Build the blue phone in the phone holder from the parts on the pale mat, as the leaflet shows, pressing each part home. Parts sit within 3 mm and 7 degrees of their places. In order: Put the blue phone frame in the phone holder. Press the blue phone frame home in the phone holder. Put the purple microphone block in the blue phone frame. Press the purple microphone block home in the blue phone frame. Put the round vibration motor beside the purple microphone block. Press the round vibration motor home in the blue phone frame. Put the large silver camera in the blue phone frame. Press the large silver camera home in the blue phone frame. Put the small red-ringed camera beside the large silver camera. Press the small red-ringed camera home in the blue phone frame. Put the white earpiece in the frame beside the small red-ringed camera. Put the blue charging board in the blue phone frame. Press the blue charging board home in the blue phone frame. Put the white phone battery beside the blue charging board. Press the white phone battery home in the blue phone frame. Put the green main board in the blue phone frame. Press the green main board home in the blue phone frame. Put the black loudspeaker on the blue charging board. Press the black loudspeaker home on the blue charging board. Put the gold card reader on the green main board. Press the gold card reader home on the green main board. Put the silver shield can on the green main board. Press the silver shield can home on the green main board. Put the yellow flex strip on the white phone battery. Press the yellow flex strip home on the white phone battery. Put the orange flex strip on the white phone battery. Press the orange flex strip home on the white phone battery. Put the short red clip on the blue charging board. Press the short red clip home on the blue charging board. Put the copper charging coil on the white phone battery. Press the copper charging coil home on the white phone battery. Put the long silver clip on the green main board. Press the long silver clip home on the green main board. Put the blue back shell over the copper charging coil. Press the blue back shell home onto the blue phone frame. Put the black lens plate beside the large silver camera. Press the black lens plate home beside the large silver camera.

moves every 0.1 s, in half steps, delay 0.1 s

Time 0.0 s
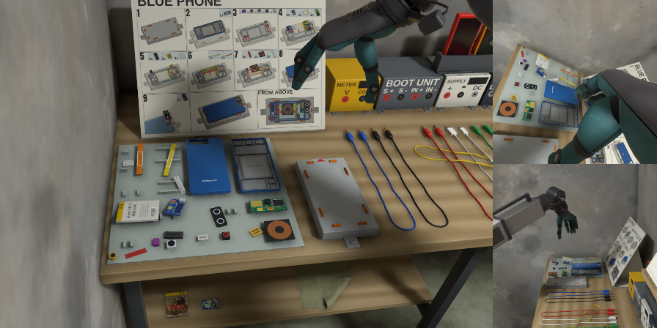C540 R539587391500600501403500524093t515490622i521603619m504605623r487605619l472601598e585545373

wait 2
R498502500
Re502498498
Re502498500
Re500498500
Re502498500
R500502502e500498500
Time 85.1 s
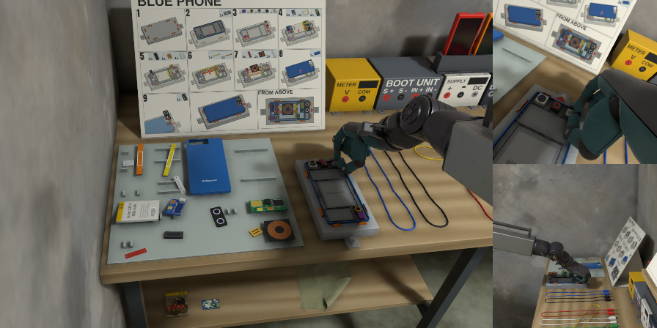C540 R556643413468595495483500599000t518538604i519557603m507533577r492529570l483531561e585590365

R496502499
R503502503
hold
R498500500t500503498m500500501r500500499
Rt500504498m500501500r500500498l501500501
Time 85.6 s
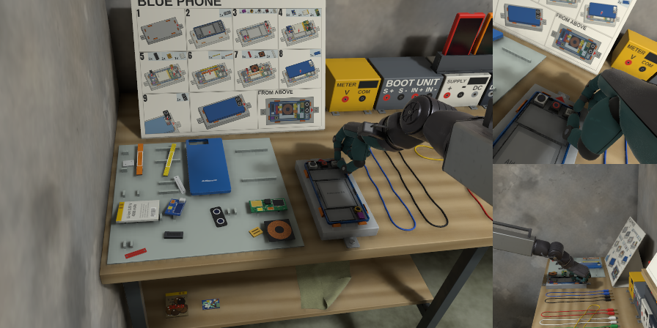C540 R556644413468595495483500599000t518537604i520557603m507533577r492530570l483531562e585590365

Ri500497499m500500499r500500497l501500500
Rt500502499i500499500m500500499r500500499
Rt501500500i501500500m500499500r500500501l499500500
Rt500499500i500501500m500500501r500500501l500500501
hold
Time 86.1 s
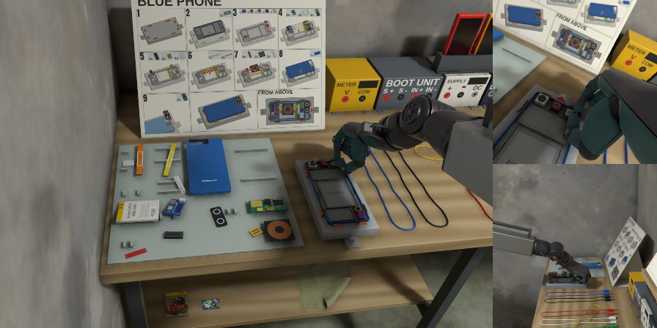C540 R556644413468595495483500599000t518537604i520557603m507533577r492530571l483531562e585590365

Rt500498500i500502500
Rt500498500i500502500
Ri500502501
Ri499501501m500501505r500501503l500500504
Ri499501501m499502507l500500505
Rm499502507r499501503l500500505
Rm500501503r499501503l500500504
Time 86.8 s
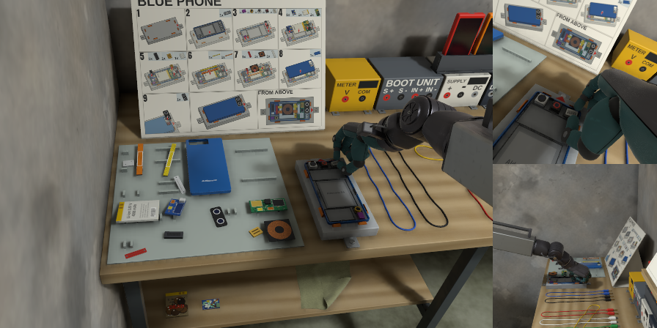C540 R556644413468595495483500599000t518535604i519560604m506535584r492531575l483531566e585590365

Rt499500500m500501502
Rr500500502l500501502
R498496500
R498492500l500501501
R498490500t500499500i500501500l500501501
Rm500501501l500501501
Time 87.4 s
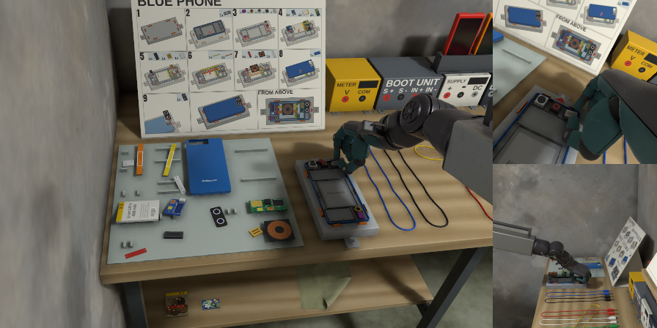C540 R556642413468595495483500599000t517535604i519561604m506536586r491531578l482532570e585589365

R498498498
Rl500500501
hold
R498504500
R498508500
R498506500
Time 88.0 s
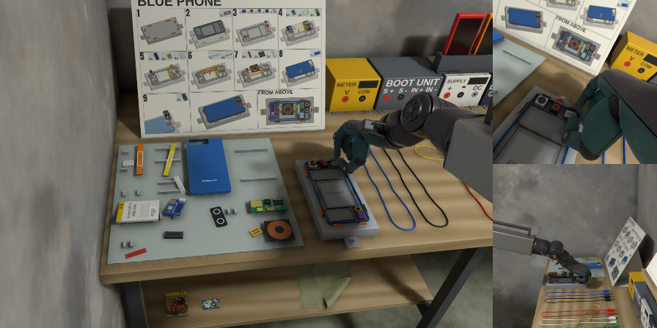C540 R556643413468595495483500599000t517534604i519562604m506537586r491531578l482532570e585590365

R498504500
Rt500502500i500498499
Rt500505500i500495499
hold
Ri501496499
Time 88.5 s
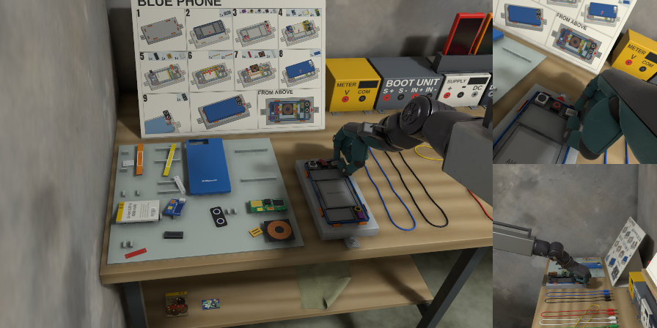C540 R556644413468595495483500599000t517537604i519558604m506537586r491531578l482532570e585590365

Rt500499499i500499499
Rt501501498i501497498m500499498r500499497l501500498
Rt501502498m500498496r500499496l502499496
Rt500504498i500496498m500498496r500499496
Rt500503499i500497499m500498496r500499496l502499496
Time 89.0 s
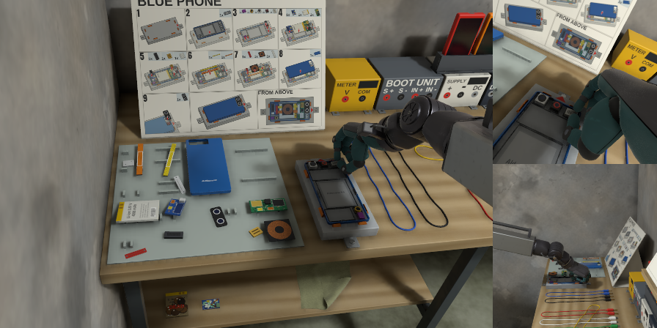C540 R556644413468595495483500599000t518537604i519557603m506535583r492530575l483531567e585590365

Rt499502499i500498499m500498496r500499496l501499497
Rm500499496r500499496l501500498
Rr500500496
R497500497l500501500
R495502497
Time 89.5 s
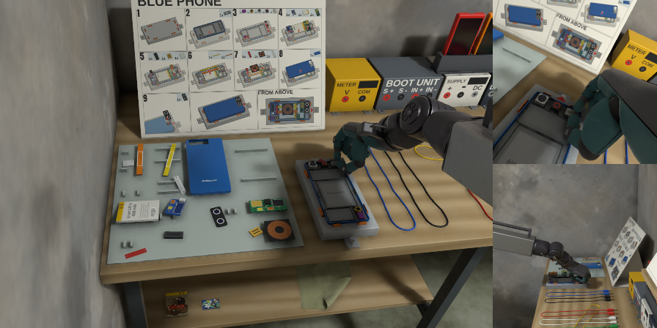C540 R556644412468595495483500599000t518537604i519557603m507534578r492530571l483531563e585590365

R500502500
R505500505
R502498502
R496498499
hold
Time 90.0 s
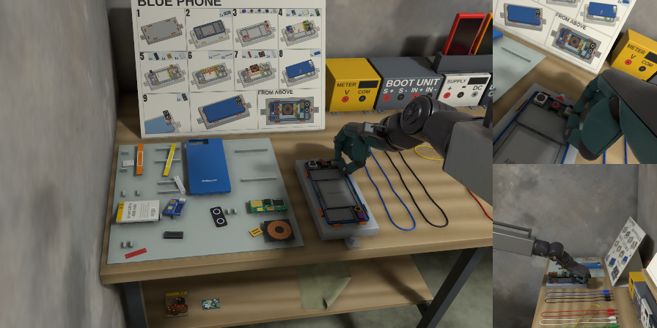C540 R556644413468595495483500599000t517537604i519557603m507534578r492530571l483531563e585591365

Rr500500499
Rt500501500i500499500
Rt500499500i500501500r500500499l500500499
Rr499500500l499500500
Rt500498500r499500500l500500501
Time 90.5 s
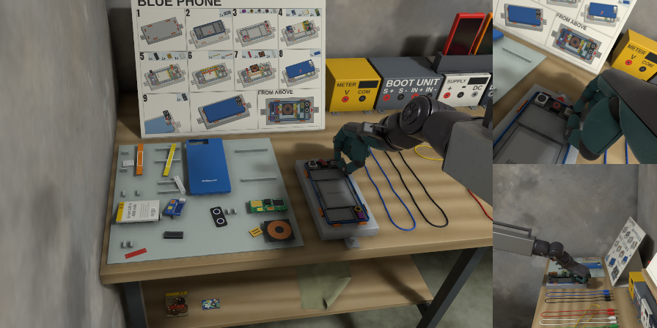C540 R556644413468595495483500599000t517536604i519557603m507534578r492530571l482531562e585590365

Ri499503501m500501503r500501503l500500504
Rl501500504
Rm500502504r500501503l500501505
Rm500501503r500501503
Ri500501500m500501503l500501503
Rm500501503r500500502l500501502
Rm500501503l500501502
Rr500500501
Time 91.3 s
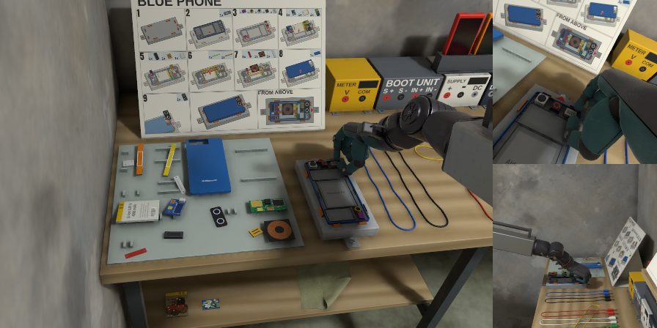C540 R556644413468595495483500599000t517535604i519561604m507536586r492531578l482532569e585590365

R498498500
R498492500
R498486498498500500500
R497488495494498489500
R497496493493498478500
R497498493492498472500
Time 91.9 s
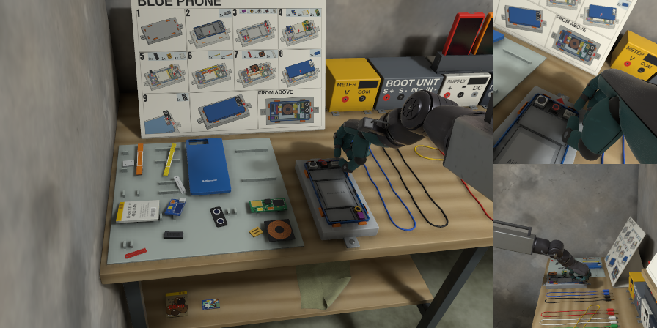C540 R556642412473596492482503598000t517535604i519561604m507536586r492532578l482533570e582587366

R497496493490498469500
R495498493490498469500
R497500493492498474500
R497502495494498482500
R498506498
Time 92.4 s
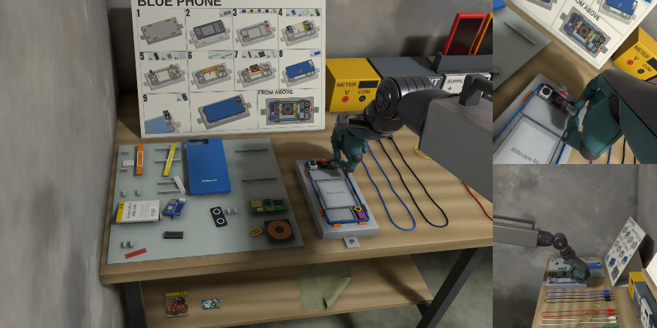C540 R557642410498599485483515597000t517535604i519561604m507536586r492532578l482533570e573583368

R498510500
R498508500
R496506499
R496506499
Ri499502502
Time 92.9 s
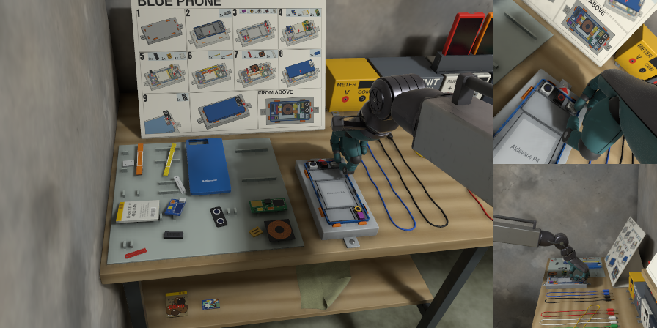C540 R557643410499599484483516597000t517535604i519559603m507536586r492532578l482533570e573584369

hold
Ri499503503
hold
Ri499504504
hold
R498504498t500499499i498506504
R498496498t501495501i498510504
R495486497t500492500i497515504
R481472494500502500500t500490501i497519503
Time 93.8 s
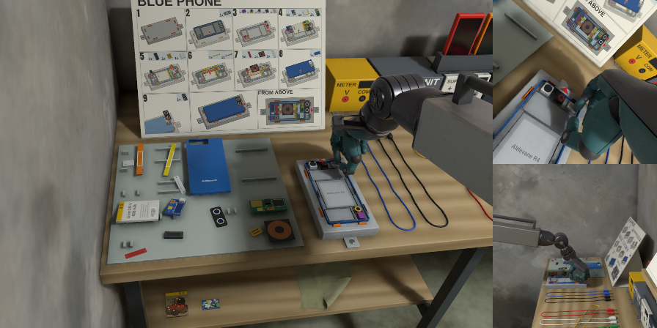C540 R556642410499599484483516597007t518530605i517567606m507536586r492532578l482533570e572582368

R462464487500506500500t499490502i498516500
R435474477498510500500t499491502i500507498
R416488471498512500500t499494501i500500498
R405496469500514500500
R401498466500516500500
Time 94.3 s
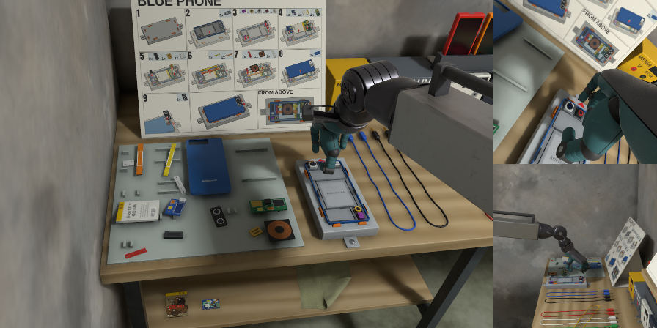C540 R539636404498599484492516598025t516518606i516580605m507536586r492532578l482533570e557578363

R399500465498516500500i500499500
R399500465498514500500
R401500466498514500500
R401500466498514502500
R401500466500514502500
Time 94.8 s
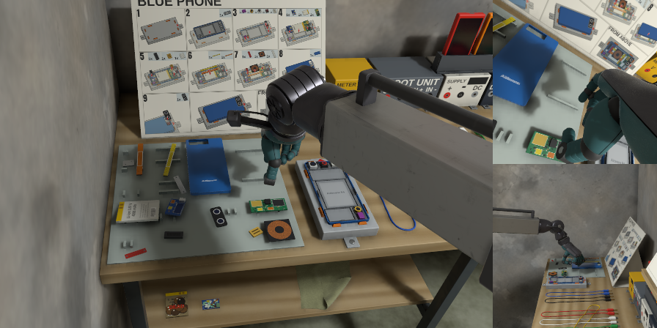C540 R516636395496598483504517598025t516518606i516579605m507536586r492532578l482533570e537578357

R401500466500514502500
R401500466498514500500
R401502468498516500500
R403500468498516502500
R408502469500514502500
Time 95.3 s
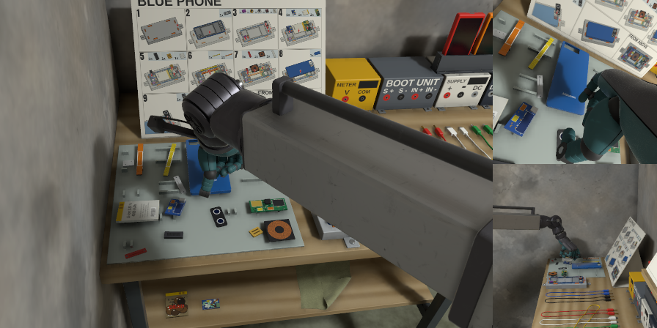C540 R490637387493598483518518597025t516518606i516579605m507536586r492532578l482533570e511578350

R428508474500510502500
R449516480500506500500
R473520492
R490520498
R500512500
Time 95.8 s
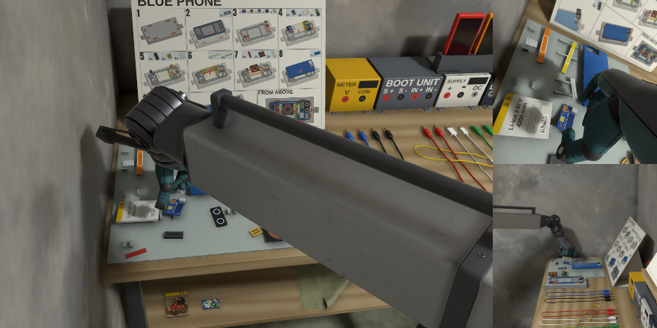C540 R476640382491598483524518595025t516518606i516579605m507536586r492532578l482533570e495581346

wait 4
R500500500
hold
hold
R500510500
R500518500498500502500
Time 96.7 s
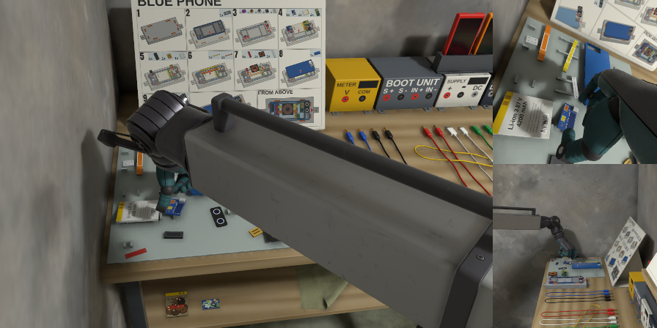C540 R476641382491598483524519595025t516518606i516579605m507536586r492532578l482533570e496582346

R500522500
R500522500
R498520500500502500500
R498516500
R498512500
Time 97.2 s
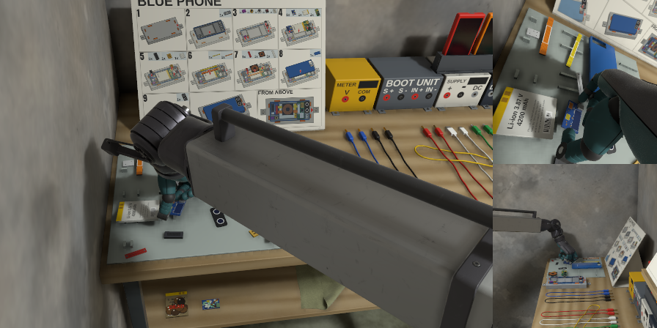C540 R476647381490598482525520595025t516518606i516579605m507536586r492532578l482533570e496587347

R500508500
hold
hold
Rt500502499i500498500l501500501
Rt501504498i501495500
Rt501504498
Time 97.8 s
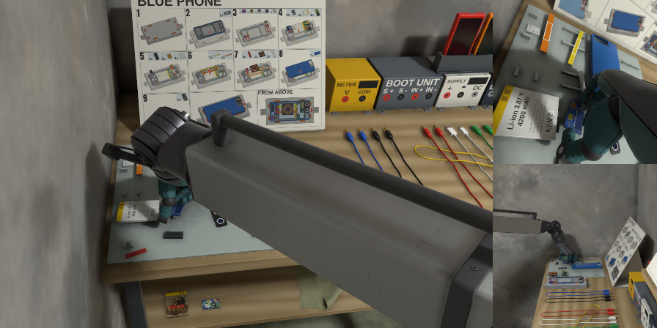C540 R476648382490598482525520595023t516519606i516578605m507536586r492532578l482533570e496588347

Rt501504498i501495500
Rt499500500i500495500
Rt499500500i500497500
Rt500503499i500497499m500499499r500499498l500500499
Rt500505499m500498496r500499496l501499496
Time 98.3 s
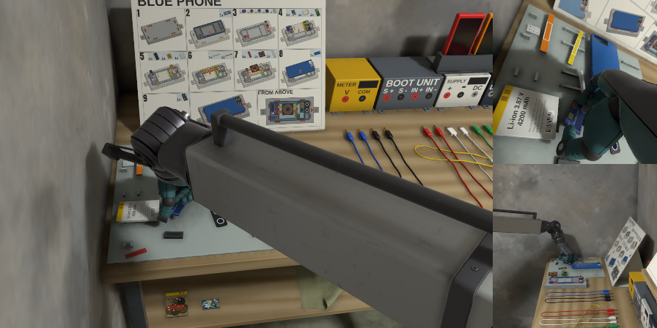C540 R476648382490598482525520595019t517521605i517574606m507536586r492532578l482532570e496588347

Rm500498496
Rm500498496r500499496l501499496
Rm500498496r500499496l501499496
hold
Rm500499497r500499496l501500497
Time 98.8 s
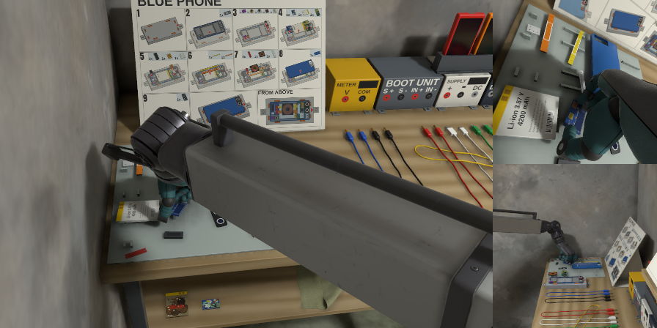C540 R476648381490598482525520595017t517521605i517574605m507533581r492530573l483531565e496588347

R498500500
R498490500m500500498r500500496
R502478500
R512460501500504500500m500501498
R527448498502512500500
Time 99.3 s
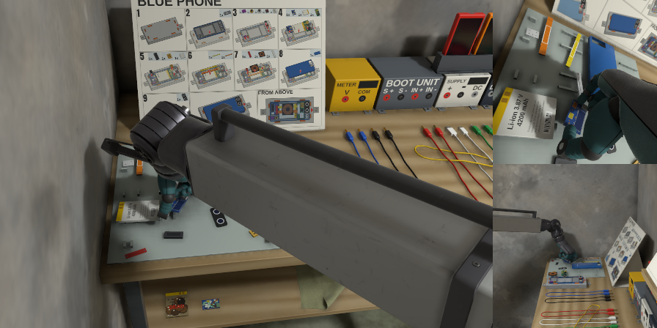C540 R477643382490598482526520595017t517522605i517575605m507533577r492530569l483531561e497584347

R548454496504522499500
R565468494505530497500
R575484494505534497500
R579496495505536497500
R581500495505536495500
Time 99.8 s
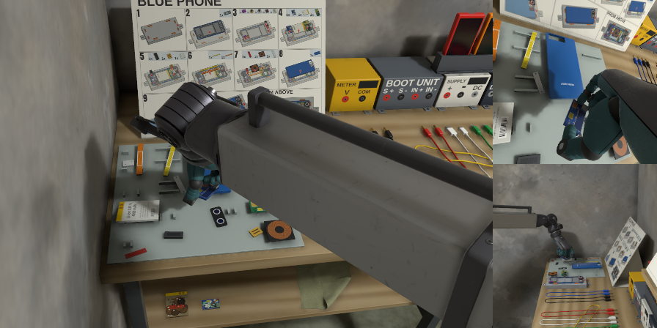C540 R494636381487599490550515585017t517522605i517575605m507533576r492530569l483531561e507578343

R581502495505536495500
R579502495505536495500
R579502495505536495500
R579500495505536495500
R579500495504538493500
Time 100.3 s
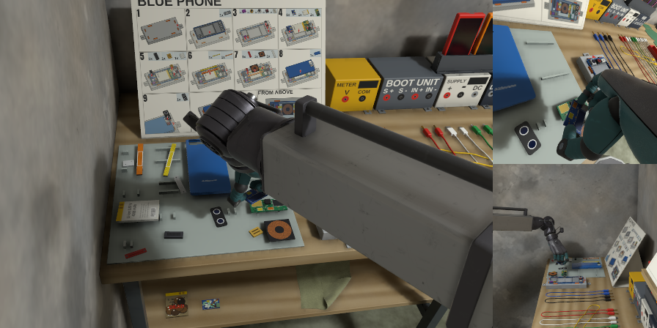C540 R515636380488599499575510565017t517522605i517575605m507533576r492530569l483531561e519579341

R579502495504538493500
R579502495504536493500
R579500495504536493500
R579500497501536494500
R577502497501536494500
